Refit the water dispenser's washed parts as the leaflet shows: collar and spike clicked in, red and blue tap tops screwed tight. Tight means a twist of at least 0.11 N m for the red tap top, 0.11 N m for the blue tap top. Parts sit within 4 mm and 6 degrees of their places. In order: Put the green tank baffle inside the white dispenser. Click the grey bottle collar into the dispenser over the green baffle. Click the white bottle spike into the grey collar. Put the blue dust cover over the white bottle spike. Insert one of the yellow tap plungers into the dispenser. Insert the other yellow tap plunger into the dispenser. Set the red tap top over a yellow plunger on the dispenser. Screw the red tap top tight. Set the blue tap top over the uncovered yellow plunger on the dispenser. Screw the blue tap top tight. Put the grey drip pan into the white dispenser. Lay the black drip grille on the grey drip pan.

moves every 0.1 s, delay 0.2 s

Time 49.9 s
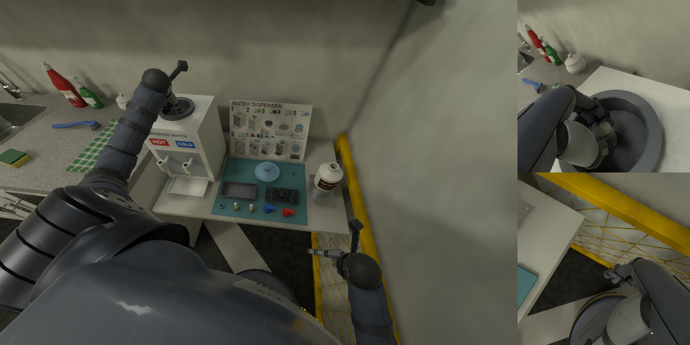C554 R557662283451581532585553497096t515488623i521606624m504606625r487607622l472604602e562631191 L417605407512595529578509438011t516464623i524439625m505439625r490457556l478458551e402597310 E528554

L500500501
hold
hold
L500500500t502480492i498511496m500511495
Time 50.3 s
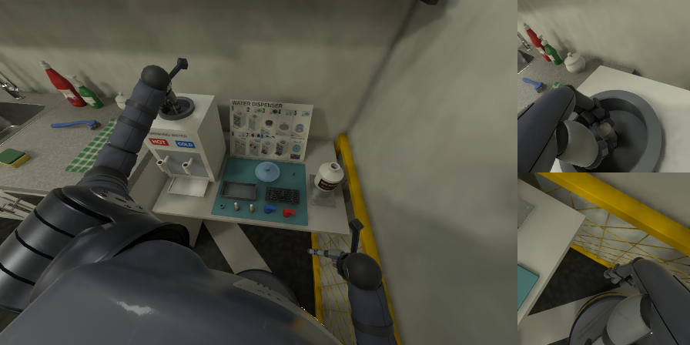C554 R557662282451581532585553496096t515488623i521606624m504606625r487607622l472604602e562631190 L418605406512596527578508438011t516465624i524439626m506439626r490457556l478458551e403596310 E528554

Lt501493498i499504499m500504499
L500499500t500501500i500499500m500499500
Lt500502500i500498500m500498500
L500499500t500503500i500497500m500497500
L500496500t500504500i500496500m500496500
L500484500t500512500i500489499m500489499r500501502l500502504
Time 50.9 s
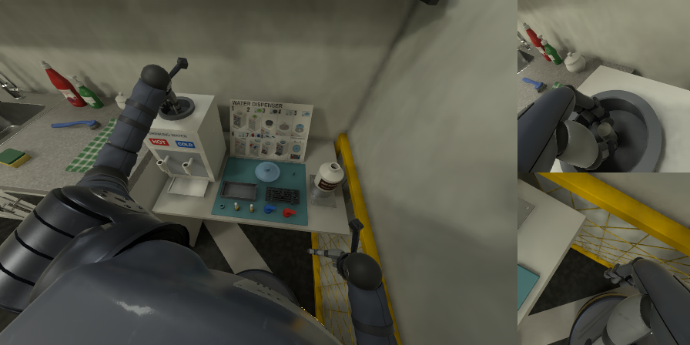C554 R557662282451581532585553496096t515488623i521606624m504606625r487607622l472604602e562631190 L418605406512596527578507438017t516468624i524436626m505436626r490457556l478458551e403596310 E528554

L503472499i500491499m500491499r500502506l500501503
L517472494501501499500i500495500m501494500r500501504l501502506
L534479490502501497500t499503500l501500503
L545488487503502496500r500500502l500500503e512505508
